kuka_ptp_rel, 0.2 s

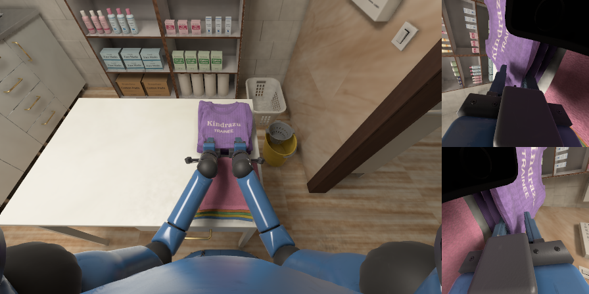R joints -21 2 96 -28 -44 -57, 619 -83 869, 87 -1 -50, 50 -1 87, 38. L joints -26 4 94 -32 -45 -53, 620 46 869, 87 -1 -50, -50 1 -87, 38. Torso joints 667. Base. Head 0 55. Camera 103 0 1582, 57 0 -82, 0 -100 0

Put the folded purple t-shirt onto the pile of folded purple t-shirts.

R: PTP_REL {A1 -0.05, A2 -0.17, A3 0.27, A4 0.00, A5 -0.11, A6 -0.01}
R: GRIP(38.4)
L: PTP_REL {A1 -0.08, A2 -0.19, A3 0.19, A4 -0.08, A5 -0.05, A6 0.10}
L: GRIP(37.7)
